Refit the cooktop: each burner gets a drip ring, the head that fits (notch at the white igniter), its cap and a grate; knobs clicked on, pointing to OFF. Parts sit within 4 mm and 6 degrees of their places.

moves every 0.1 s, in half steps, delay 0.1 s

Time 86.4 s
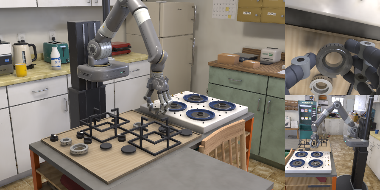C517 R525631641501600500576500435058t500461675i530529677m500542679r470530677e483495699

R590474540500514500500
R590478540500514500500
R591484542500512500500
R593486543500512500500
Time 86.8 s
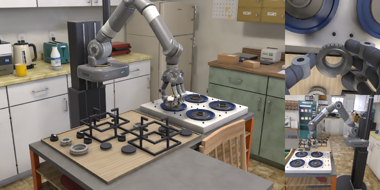C517 R543627648500600500570500428058t500461675i530529677m500542679r470530677e490497706

R592490541500512500500
R592490541500512500500
R592492541501512498500
R594494542499514497500
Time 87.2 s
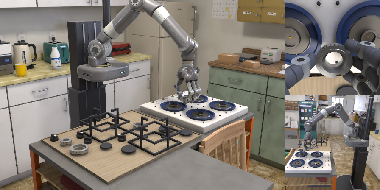C517 R566624659500600500562501421058t500461675i530529677m500542679r470530677e500504710

R592494541498514499500
R594494542500512500500
R594496542501512498500
R591498542499512497500
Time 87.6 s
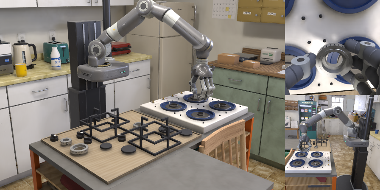C517 R587623668499600500553501415058t500461675i530529677m500542679r470530677e510514714

R591500542499512497500
R591502542501512498500
R585508536500512500500
R577514531501510498500
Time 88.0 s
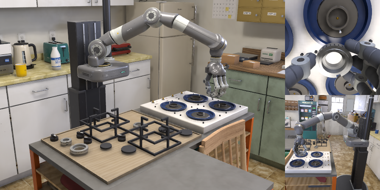C517 R605623676499600500546500411058t500461675i530529677m500542679r470530677e520531715

R556520524499508497500
R534522513499506497500
R515514506
hold
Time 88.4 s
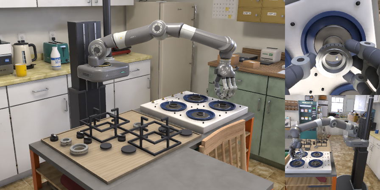C517 R615628680499600500541500409058t500461675i530529677m500542679r470530677e524543715

hold
hold
hold
R500516500498500499500
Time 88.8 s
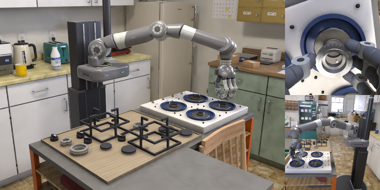C517 R615628680500600500541500409058t500461675i530529677m500542679r470530677e524542715

R499530502498500496500
R499536502
R498530499
R498522499
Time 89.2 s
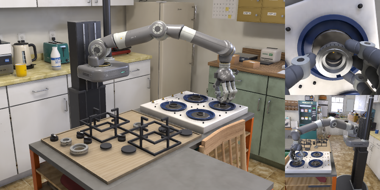C517 R615634681502600499541498409058t500461675i530529677m500542679r470530677e524543716

R500510500
R500504500
R498506499
R498510499
